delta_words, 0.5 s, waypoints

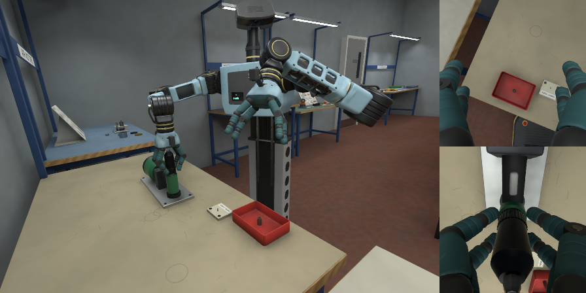R -195 274 725, 0 100 0, 80 0 60, 31, tips 19 -23 131, 19 24 131, -19 23 131, -19 -23 131. L 79 118 506, -32 83 -46, -82 0 57, 112, tips 19 66 131, 19 -66 131, -19 -66 131, -19 66 131. Base. Camera 399, -2 27 96, 100 6 0

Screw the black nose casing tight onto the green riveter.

R right 0 ccw 41t500500500i500500500m500500500r500499500 L right 0t500500500i500500500m500500500r500500500 B500500500
